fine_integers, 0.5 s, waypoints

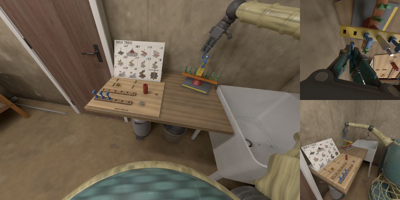R 885 -450 241, 24 24 -94, -71 70 0, 9. Base. Camera 133 -6 477, 72 -4 -69, -6 -100 0
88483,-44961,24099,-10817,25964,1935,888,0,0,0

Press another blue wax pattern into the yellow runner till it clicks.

86418,-46991,23438,-12798,25103,2312,0,4,6,0
